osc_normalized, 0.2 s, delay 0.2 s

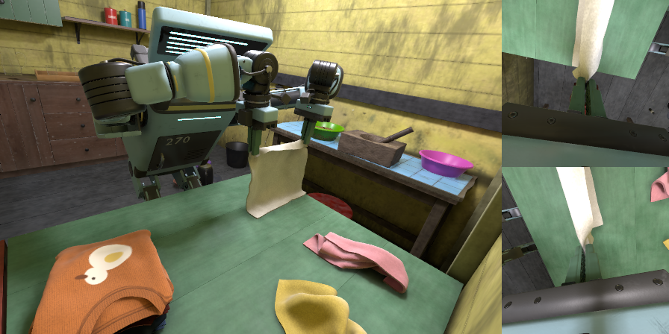R 485 -9 978, 0 9 -100, 100 0 0, 4. L 485 217 979, 0 -9 -100, -100 1 0, 4. Base. Camera 934 -439 1203, -66 63 -41, 65 75 12

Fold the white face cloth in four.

[-0.091, -0.001, -0.072, 0.000, 0.000, 0.000, 1.00, -0.090, 0.003, -0.066, 0.000, 0.000, 0.000, 1.00, 0.000, 0.000, 0.000]
